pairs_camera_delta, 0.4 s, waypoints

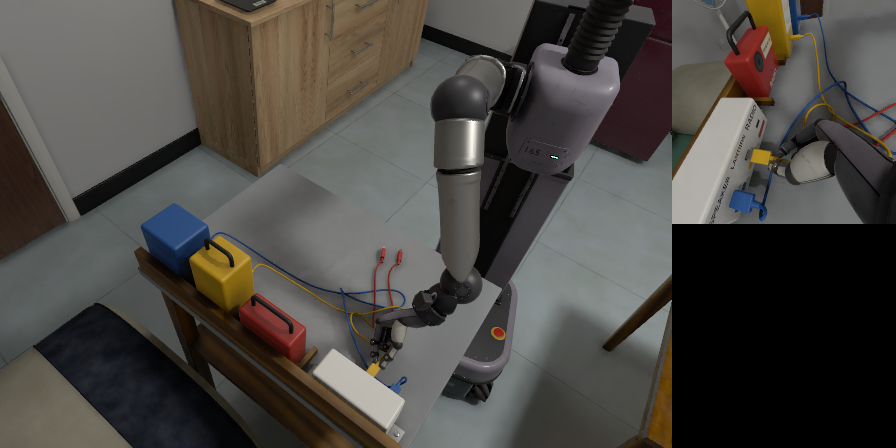R 79 245 806, -35 93 -12, -66 -15 74, 0, tips 12 32 104, 13 48 105, 5 37 59, -8 34 53. Base. Camera 788, 7 -68 -73

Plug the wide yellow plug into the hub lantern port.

position x=-1 y=+2 z=-2 rotation rx=+0.0 ry=+0.0 rz=-0.1 thumb thumb_x=+1 thumb_y=+5 thumb_z=-1 index index_x=+1 index_y=-5 index_z=-1 middle middle_x=+0 middle_y=+0 middle_z=-1 ring ring_x=+0 ring_y=+0 ring_z=-1 | base forward=+0 left=+0 turn_left=+0.0
